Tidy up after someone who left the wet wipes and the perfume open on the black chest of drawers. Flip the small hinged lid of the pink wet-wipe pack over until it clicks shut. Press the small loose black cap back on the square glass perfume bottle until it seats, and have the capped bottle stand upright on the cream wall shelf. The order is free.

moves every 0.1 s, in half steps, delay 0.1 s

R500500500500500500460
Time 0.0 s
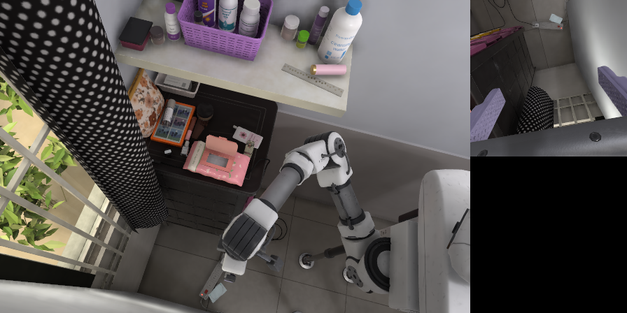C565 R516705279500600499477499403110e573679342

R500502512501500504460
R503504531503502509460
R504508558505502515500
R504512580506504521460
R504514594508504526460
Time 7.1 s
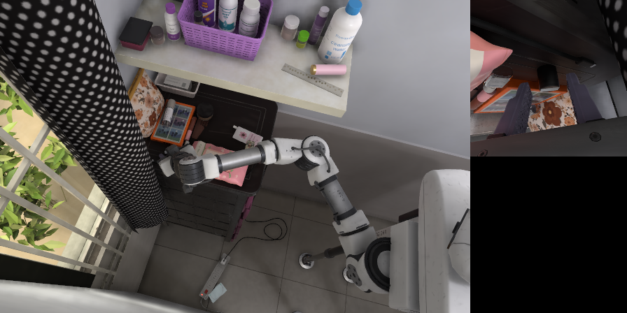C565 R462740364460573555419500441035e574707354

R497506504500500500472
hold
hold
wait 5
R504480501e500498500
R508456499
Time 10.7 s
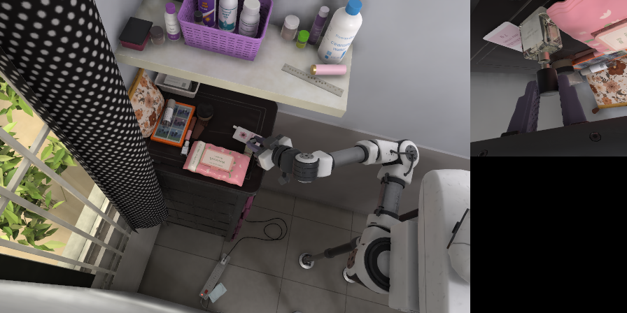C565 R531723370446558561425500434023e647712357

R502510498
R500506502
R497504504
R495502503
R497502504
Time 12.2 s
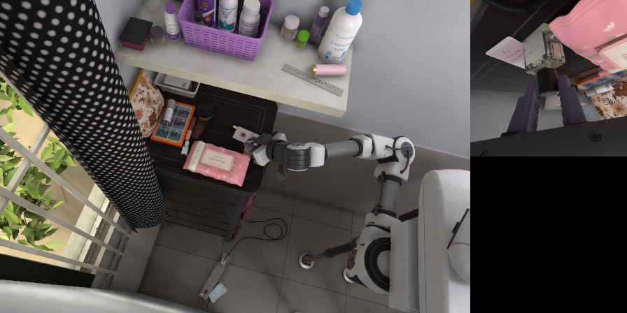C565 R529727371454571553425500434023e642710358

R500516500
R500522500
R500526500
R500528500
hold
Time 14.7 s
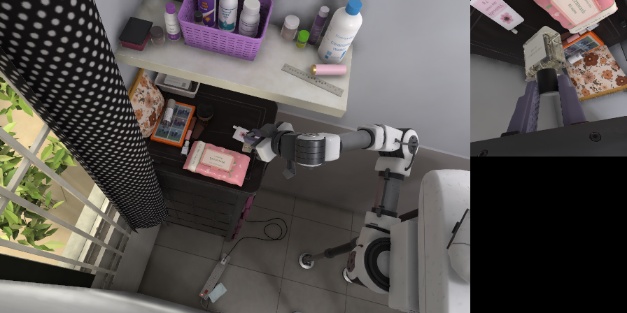C565 R525693359450570551429500430023e634691356

R495394491503496505500e473462489
R498392498503496505500e458476497
R502392502504496503500e445486502
R501394504504498503500e434490505
R501394508504498503500e433484498
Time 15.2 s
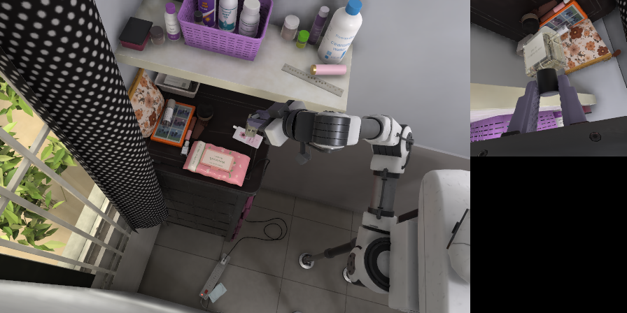C565 R525665358445567550432499427023e624683354

R505398517504496503500e442480494
R513406533504496503500e451482491
R522436559500498500500e473488493
R530468582495500495500e497492495
R536490596493502493500e508498499
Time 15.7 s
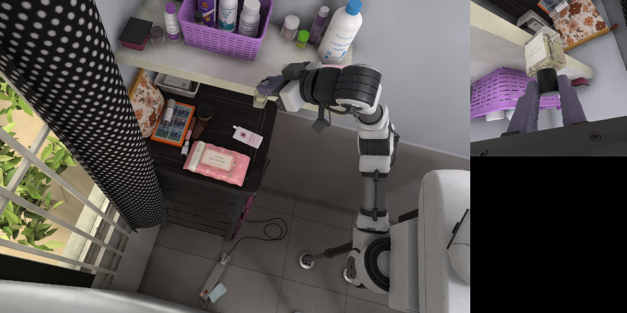C565 R528643367444567549434499425023e610679353

R538502596494502491500e504506503
R534510585493500493500e501508504
R526514570495500495500e508504503
R517522542e519508505
R507528517500500498500e530508503
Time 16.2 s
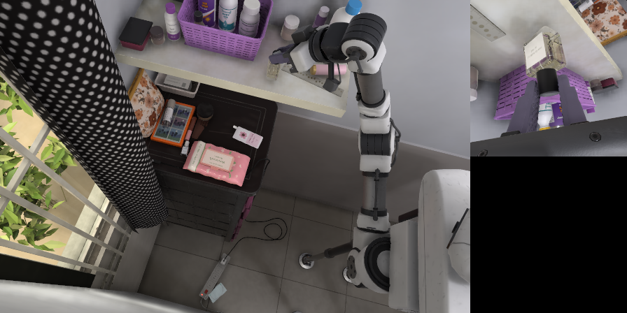C565 R536645389448573545434499425023e611679353

R501526504e530506501
R500520500e524504502
Re512502502
R500506500
hold
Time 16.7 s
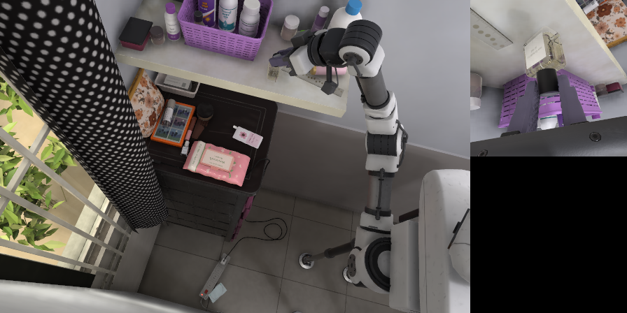C565 R537649390448572545434500425023e618681354

hold
R498506500498500498540
R498506500498500498540
R498506500498500498540
R498504500498500500536
hold
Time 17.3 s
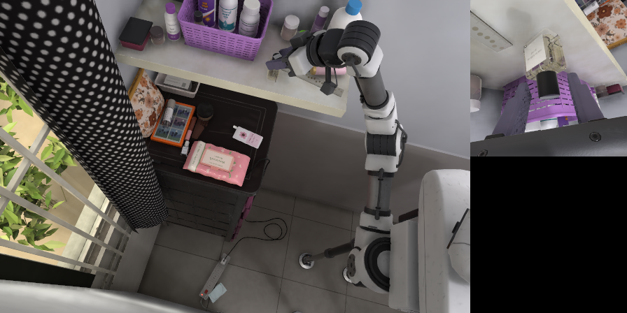C565 R536650390449573545434500425051e618681354

hold
hold
hold
R507498493
R522494481
R536492466
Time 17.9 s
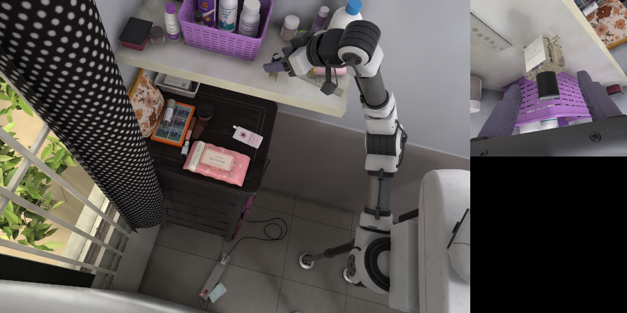C565 R537650389449573545434499425066e618681354

R547492451
R547494439504500503500
R540496432507500507500e554506493
R530500436507500507500e555502489
R519502449505500507500e547498488
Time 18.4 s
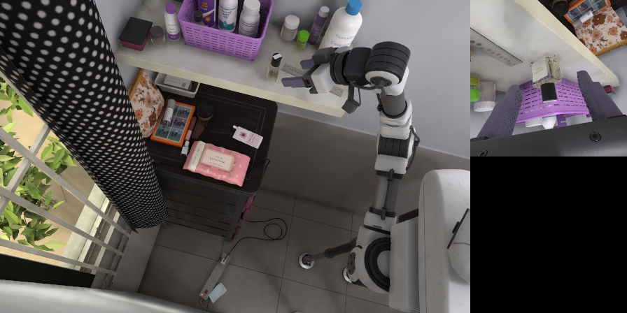C565 R547648376447570547434500425066e628682353

R510502467503500505500e532496489
hold
hold
hold
hold
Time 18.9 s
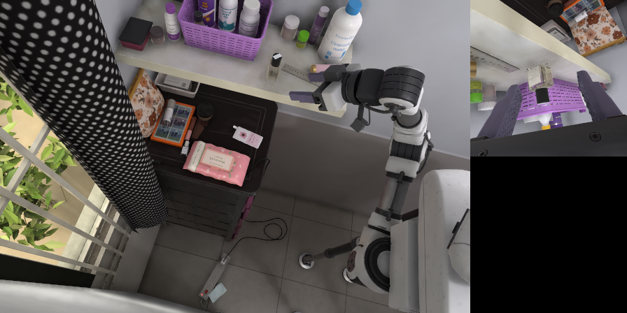C565 R551648369444567549434500425066e636682351

hold
hold
R500500500
hold
hold
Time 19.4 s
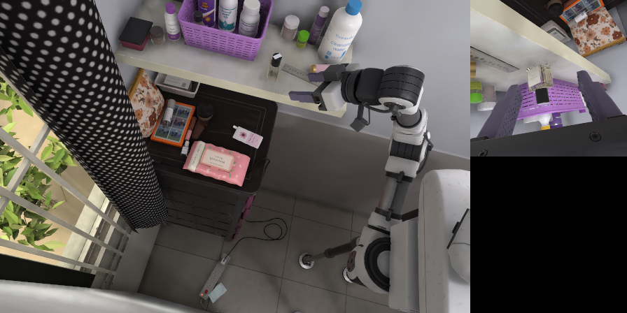C565 R550648369444567549434500425066e635682351

hold
hold
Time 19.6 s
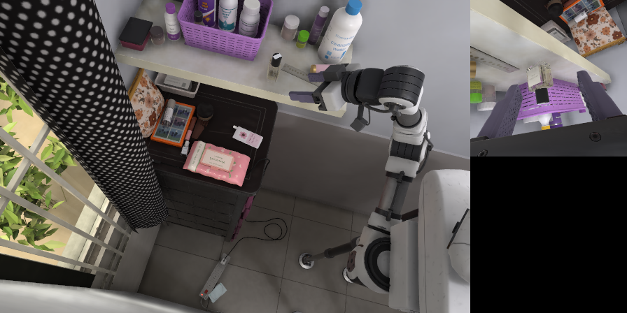C565 R550648369444567549434500425066e635682351

hold
hold
hold
hold
hold
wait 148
done
